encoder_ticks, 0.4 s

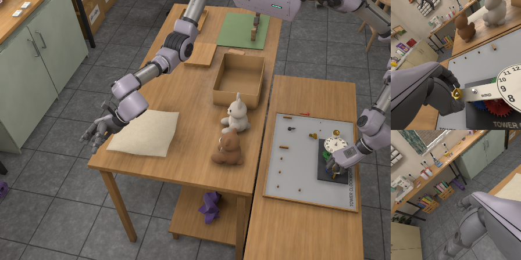R joints 48 -1 53 140 68 -34, 774 -275 354, 87 -8 -49, -31 -86 -40, 96, tips 15 -12 123, 26 105 124, 5 106 125, -16 106 122, -40 102 103. L joints -37 50 97 91 -36 -72, 227 437 90, 1 -2 -100, -69 73 -2, 30, tips 15 -25 125, 23 -70 125, 5 -69 125, -11 -40 62, -27 -39 55. Torso joints 675. Base. Camera 1211 526 1305, -53 -41 -74, -56 83 -6
2595,2033,2651,3638,2827,1658,96,15,-12,123,26,105,124,5,106,125,-16,106,122,-40,102,103,1631,2615,3150,3081,1641,1230,30,15,-25,125,23,-70,125,5,-69,125,-11,-40,62,-27,-39,55,675,0,0,2048

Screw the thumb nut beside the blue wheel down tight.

2595,2033,2651,3637,2827,1659,96,15,-12,123,26,105,124,5,106,125,-16,106,122,-40,102,103,1550,2498,3215,2558,1844,1882,30,15,-25,125,22,-70,126,5,-69,125,-11,-40,65,-27,-38,60,675,0,0,2048
